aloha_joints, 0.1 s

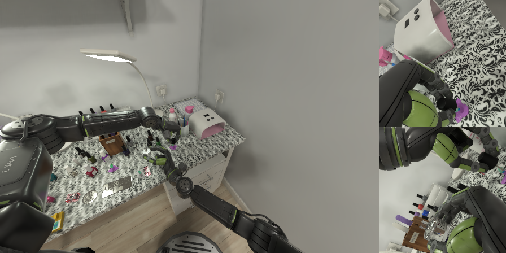R joints 25 2 -68 84 111 17 13, 425 240 849, 7 99 15, 99 -5 -13, 30, tips 17 22 124, 24 67 125, 7 66 125, -10 43 56, -22 42 51. L joints 85 45 -100 96 75 -44 14, 538 150 823, 0 6 -100, -74 67 4, 15, tips 16 -29 124, 24 -57 126, 7 -60 125, -10 -43 56, -22 -42 51. Torso joints 355. Base. Head 7 42. Camera 105 12 1330, 73 9 -68, 12 -99 0
[1.487, 0.786, -1.739, 1.672, 1.306, -0.764, 0.237, 0.15, 0.016, -0.029, 0.124, 0.024, -0.057, 0.126, 0.007, -0.060, 0.125, -0.010, -0.043, 0.056, -0.022, -0.042, 0.051, 0.431, 0.033, -1.181, 1.466, 1.941, 0.303, 0.221, 0.31, 0.017, 0.022, 0.124, 0.024, 0.067, 0.125, 0.007, 0.066, 0.125, -0.010, 0.043, 0.056, -0.022, 0.042, 0.051, 0.355, 0.000, 0.000, 0.000, 0.120, 0.739]

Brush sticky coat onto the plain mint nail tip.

[1.486, 0.787, -1.738, 1.671, 1.308, -0.764, 0.234, 0.00, 0.017, -0.044, 0.120, 0.023, -0.052, 0.123, 0.006, -0.047, 0.119, -0.010, -0.042, 0.056, -0.021, -0.041, 0.051, 0.431, 0.033, -1.181, 1.466, 1.942, 0.303, 0.221, 0.16, 0.019, 0.060, 0.110, 0.022, 0.050, 0.120, 0.006, 0.047, 0.116, -0.010, 0.043, 0.056, -0.021, 0.041, 0.052, 0.355, 0.000, 0.000, 0.000, 0.118, 0.738]
